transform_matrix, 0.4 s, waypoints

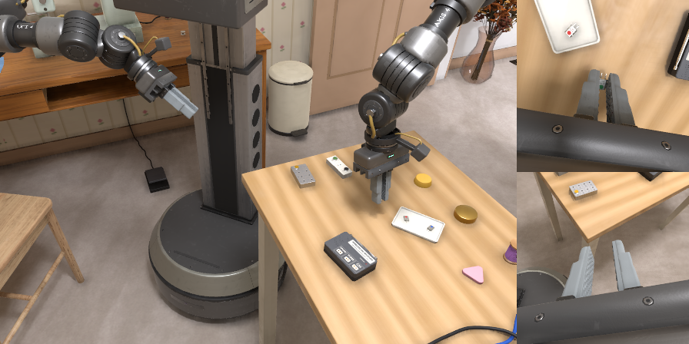R 291 125 175, -4 80 -60, 90 29 33, 23. L 278 573 64, 12 16 -98, 81 -59 0, 10. Camera 1016 612 714, -70 -31 -64, -40 92 0
right matrix: -0.439 0.898 -0.039 0.291 0.530 0.294 0.796 0.125 0.726 0.329 -0.605 0.175; gripper: 0.023
left matrix: 0.575 0.810 0.118 0.278 0.793 -0.587 0.164 0.573 0.202 -0.001 -0.979 0.064; gripper: 0.010

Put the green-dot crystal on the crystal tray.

right matrix: -0.439 0.898 -0.039 0.292 0.530 0.294 0.796 0.124 0.726 0.329 -0.605 0.175
left matrix: 0.386 0.919 0.077 0.278 0.899 -0.394 0.190 0.657 0.205 -0.005 -0.979 0.061; gripper: 0.000
